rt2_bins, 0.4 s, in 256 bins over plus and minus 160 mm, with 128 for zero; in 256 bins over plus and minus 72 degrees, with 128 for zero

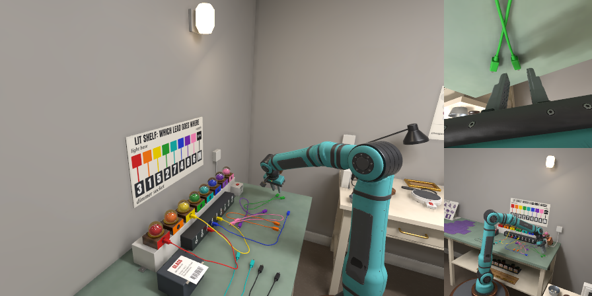R 587 -315 50, 1 -48 -88, 100 2 0, 30. Camera 6 828 681, 64 -71 -29, -74 -67 1

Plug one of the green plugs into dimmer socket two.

0 128 125 108 128 128 129 186
